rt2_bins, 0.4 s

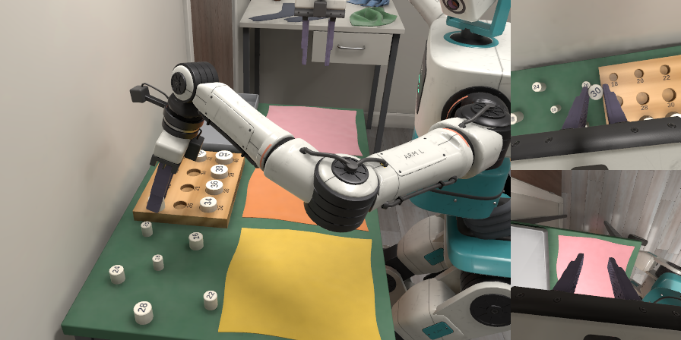R 414 -236 998, -1 9 -100, -98 -18 0, 50. L 593 371 919, 34 6 -94, 18 -98 0, 29. Base. Camera 200 1015 1468, 25 -80 -55, -95 -30 0

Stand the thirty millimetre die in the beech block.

0 128 128 128 128 128 128 155 127 62 128 128 128 128 208 128 128 128
